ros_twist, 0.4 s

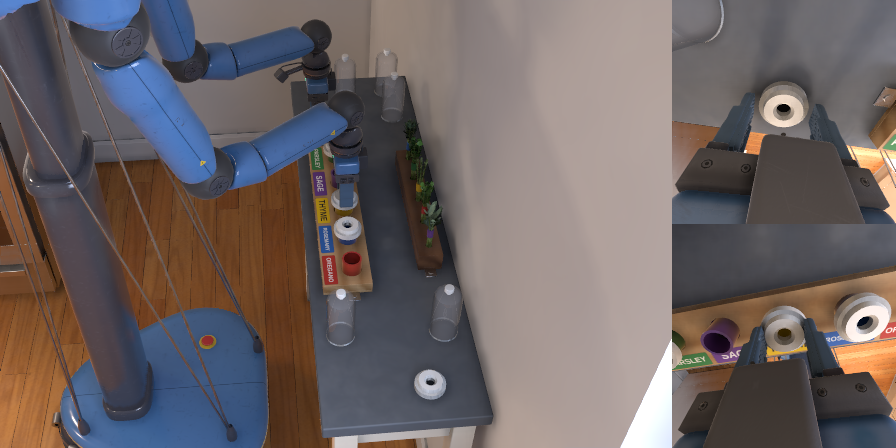R 450 19 924, 0 0 -100, 0 -100 0, 45. L 415 368 874, 0 0 -100, 0 -100 0, 66. Base. Camera 309 -1296 2147, 7 71 -71, 100 -9 0

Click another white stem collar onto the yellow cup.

right_twist: {linear: {x: -0.006, y: -0.001, z: -0.006}, angular: {x: 0.00, y: 0.00, z: 0.00}}
right_gripper: {position: 0.035}
left_twist: {linear: {x: 0.000, y: 0.000, z: 0.000}, angular: {x: 0.00, y: 0.00, z: 0.00}}
left_gripper: {position: 0.066}
cmd_vel: {linear: {x: 0.000, y: 0.000}, angular: {z: 0.000}}
